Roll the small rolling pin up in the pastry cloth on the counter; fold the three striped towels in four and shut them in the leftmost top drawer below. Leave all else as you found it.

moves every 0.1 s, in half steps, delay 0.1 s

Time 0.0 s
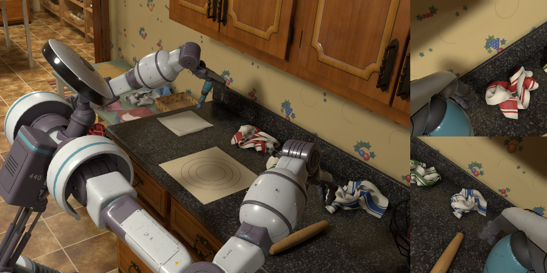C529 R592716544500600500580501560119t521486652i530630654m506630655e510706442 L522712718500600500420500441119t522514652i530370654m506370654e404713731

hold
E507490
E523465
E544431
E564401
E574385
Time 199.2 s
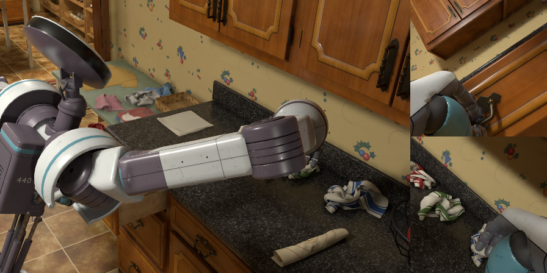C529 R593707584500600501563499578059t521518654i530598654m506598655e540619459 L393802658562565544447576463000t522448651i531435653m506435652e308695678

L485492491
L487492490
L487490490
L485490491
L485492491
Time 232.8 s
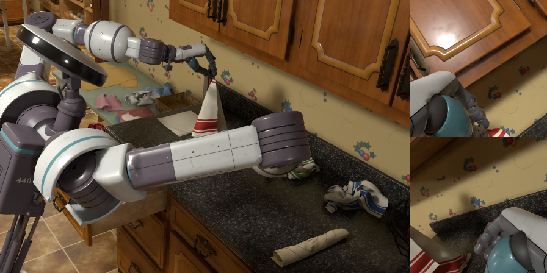C529 R547713625447552567578498563048t522524653i530592655m506592655e547625477 L516663680558577527431564468000t524450654i533434655m507441653e356637695

R452508551514504515500t500501500i500499500e521544538
R455506547513504512500e519546534
R459506542513504512500e517544530
R474506525
R490500510
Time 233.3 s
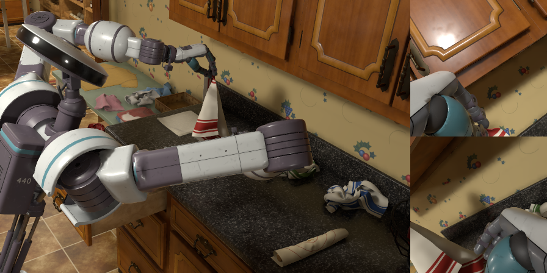C529 R535715638444535575580500560046t522525653i530591654m506591655e552634488 L516663679558577527431564468000t524450654i533434655m507441653e357637695

hold
hold
hold
hold
hold
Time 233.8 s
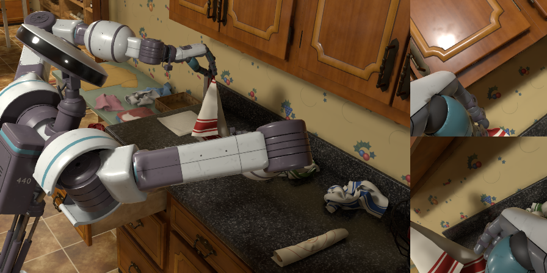C529 R534715639444535575580500559046t522525653i530591654m506591655e552635489 L516663679558577527431564468000t524450654i533434655m507441653e356637695

hold
hold
hold
hold
hold
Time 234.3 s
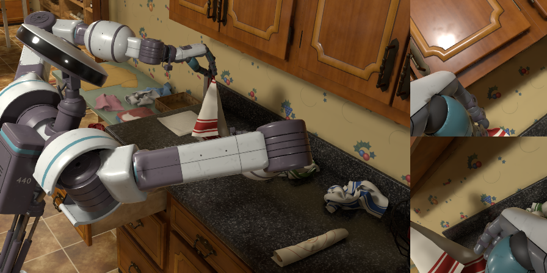C529 R534715639444535575580500560046t522525653i530591654m506591655e552635489 L516663679558577527431564468000t524450654i533434655m507441653e356637695

hold
hold
hold
R509502522500496500500t500501500
R518506543500492500500i500499500m500499500
R521510555500490500500t500504500i500498500
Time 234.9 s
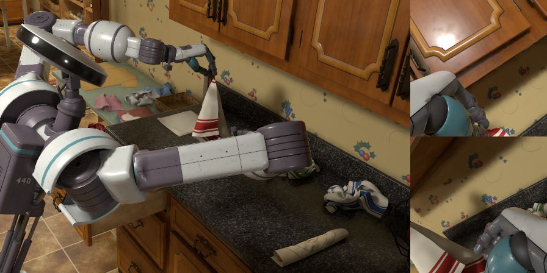C529 R535715642443535574579500561045t522525653i530591654m506591655e553636490 L516663679558576527431564468000t524450654i533434655m507441653e356637695

R522510558502488501500t499502500i500499500m500498500
R516508556502488501500t500503500i500499500
R511508548500490500500t500499500
R507506545501490498500t500500499i500499500m500499500e508566526
R502508544501490498500e501514546
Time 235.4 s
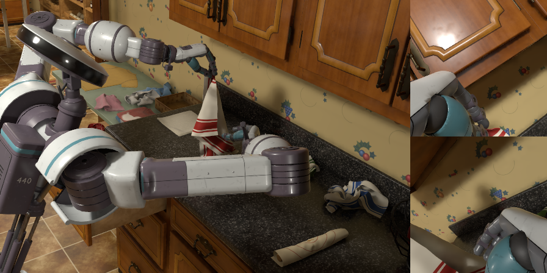C529 R538717655435535568572500569041t522528653i530589654m506589655e557655495 L516663679558577527431564468000t524450654i533434655m507441653e356637695

R498508543500490500500t500501500m500499500e494470568
R493504542500490500500t500502500i500499500e492464568
R487512540500488500500t500499500i500500501e495498554
R484510535500488500500t500501500i500499500m500499500e502540531
R479512532500492500500t500499500m500499500e506566509
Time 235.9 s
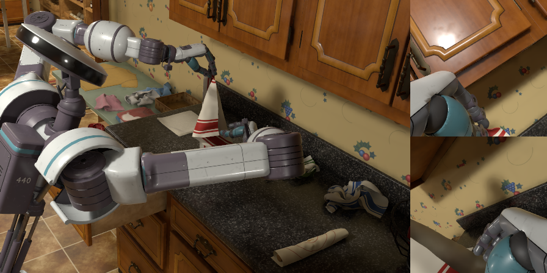C529 R536720666428535560564500577040t522528653i530588655m506588654e556654509 L515663680558577527431564468000t524450654i533434655m507441653e356637695

R474510528t500501500e506576502
R465508524e503566502
R458508516502500501500e502552501
R454506511
R459510505500500500500
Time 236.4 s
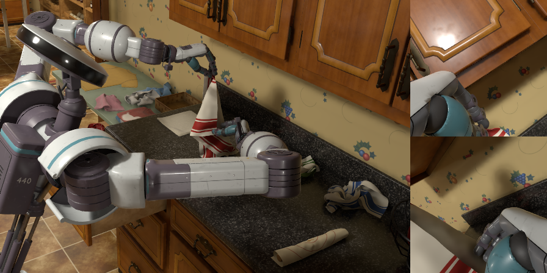C529 R529722671426534558562500578038t522529653i530587654m506587654e557668512 L516663679558577527431564468000t524450654i533434655m507441653e356637695

R479502502
hold
hold
hold
hold
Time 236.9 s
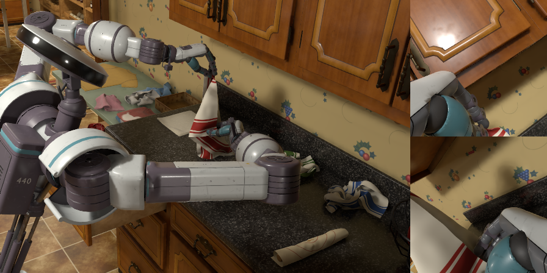C529 R523723672426534558562500578038t522529653i530587654m506587654e557673511 L516663679558577527431564468000t524450654i533434655m507441653e356637695

hold
R498502499
hold
hold
hold
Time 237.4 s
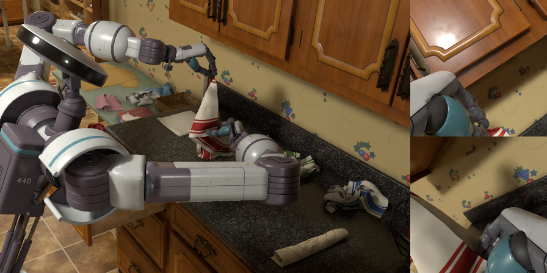C529 R523723672426534558562500578038t522529653i530587654m506587654e557673511 L516663679558577527431564468000t524450654i533434655m507441653e356637695

hold
hold
hold
hold
hold
hold
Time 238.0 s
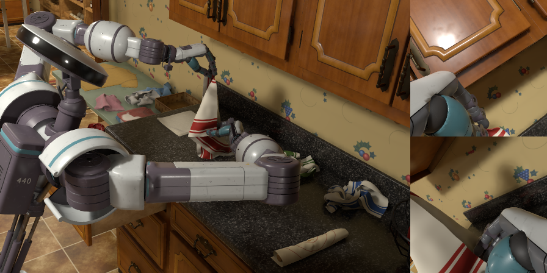C529 R523723672426534558562500578038t522529653i530587654m506587654e557673511 L516663679558577527431564468000t524450654i533434655m507441653e356637695

hold
hold
Rt500502500i500497500m500497500
Rt500504500i500496500m500495500
Ri500496500m500495500
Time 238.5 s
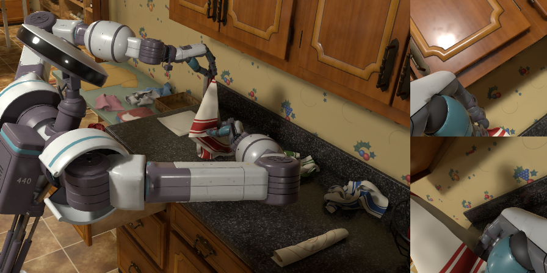C529 R523723672426534558562500578036t522530653i530586654m506586654e557673511 L516663679558577527431564468000t524450654i533434655m507441653e356637695

Rt500503500i500495500m500495500
Rt500503500i500496500m500495500
Rt500503500i500495500m500495500
Rt499503500i500495500m500495500
Rt499503500i500495500m500495500
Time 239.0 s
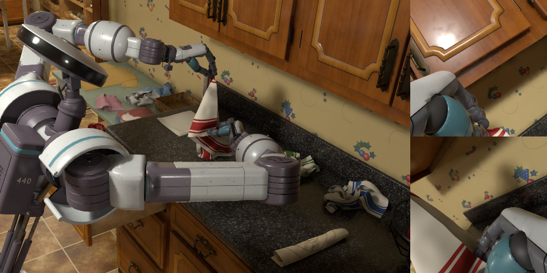C529 R523723672426534558562500578023t522535653i530579655m506577655e557673511 L516663679558577527431564468000t524450654i533434655m507441653e356637695

Rt500504500i500495500m500495500
Rt500504500i500495500m500495500
Rt500504500i500495500m500495500
Rt500504500i500495500m500495500
Rt500504500i500495500m500495500
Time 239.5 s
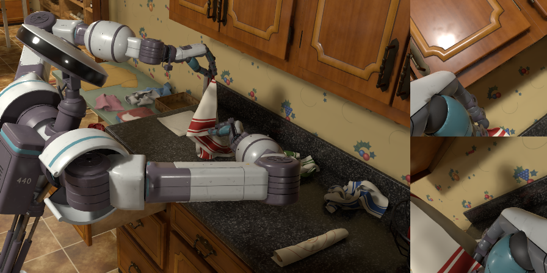C529 R523723672426534558562500578011t521540653i530572655m506571655e557673511 L516663679558577527431564468000t524450654i533434655m507441653e356637695

Rt500504500i500494500m500495500
Rt500504500i500494500m500495500
Rt500504500i500494499m500494499
Rt500504500i500495499m500496500
Rt500505500
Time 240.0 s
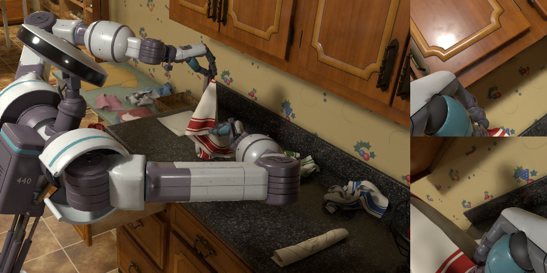C529 R523723672426534558562500578000t522545653i530564655m506562654e557673511 L516663679558577527431564468000t524450654i533434655m507441653e356637695

Rt500502499i500498499
Rt501514495i499489496m500496497
Rt503526490i499481492m501492495
Rt504534486i498476489m501489494
hold
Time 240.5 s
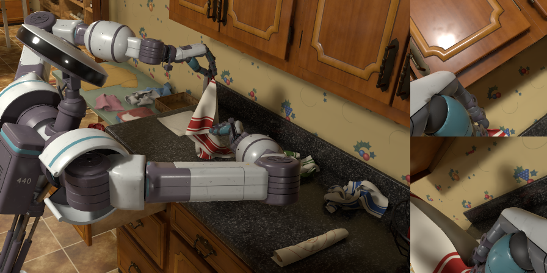C529 R523723672426534558562500578000t522548653i534560654m506560654e557673511 L516663679558577527431564468000t524450654i533434655m507441653e356637695

Ri494481491
Ri496479490m502492495
hold
hold
hold
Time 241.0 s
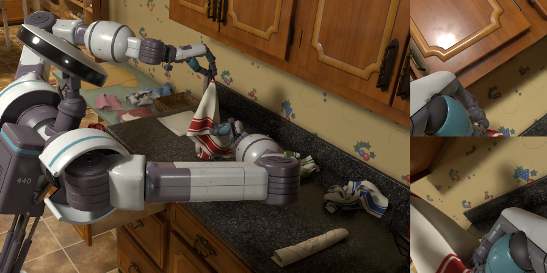C529 R523723672426534558562500578000t520550653i530561654m505558653e557673511 L516663679558577527431564468000t524450654i533434655m507441653e356637695

hold
hold
hold
hold
hold
